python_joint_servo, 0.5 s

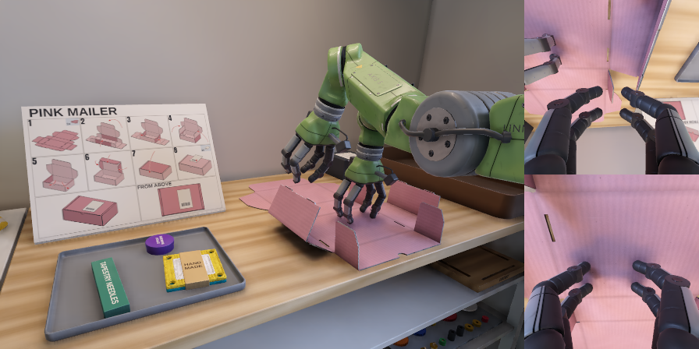R joints -18 13 52 28 34 -109 -38, 587 -33 19, 8 1 -100, -1 100 1, 59, tips 19 -38 147, 18 38 146, -18 38 147, -18 -38 147. L joints -13 -2 72 40 26 -111 -42, 622 122 134, 36 10 -93, -4 99 9, 26, tips 18 21 147, 18 -21 147, -18 -21 147, -18 21 147. Torso joints 676. Base. Camera 15 547 353, 84 -45 -29, -46 -89 3
right.servo_j([-0.321, 0.233, 0.915, 0.494, 0.593, -1.900, -0.655])
right.gripper.move(0.059)
right.move_thumb(0.019, -0.038, 0.147)
right.move_index(0.018, 0.038, 0.146)
right.move_middle(-0.018, 0.038, 0.147)
right.move_ring(-0.018, -0.038, 0.147)
left.servo_j([-0.219, -0.032, 1.261, 0.701, 0.450, -1.935, -0.734])
left.gripper.move(0.026)
left.move_thumb(0.018, 0.021, 0.147)
left.move_index(0.018, -0.021, 0.147)
left.move_middle(-0.018, -0.021, 0.147)
left.move_ring(-0.018, 0.021, 0.147)
torso.move(0.676)
base.move(0.000, 0.000, 0.000)

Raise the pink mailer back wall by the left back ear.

right.servo_j([-0.324, 0.230, 0.888, 0.500, 0.566, -1.860, -0.665])
right.gripper.move(0.066)
right.move_thumb(0.018, -0.038, 0.147)
right.move_index(0.018, 0.045, 0.148)
left.servo_j([-0.177, 0.084, 1.060, 0.705, 0.331, -1.604, -0.903])
left.move_thumb(0.018, 0.021, 0.146)
left.move_ring(-0.018, 0.020, 0.147)
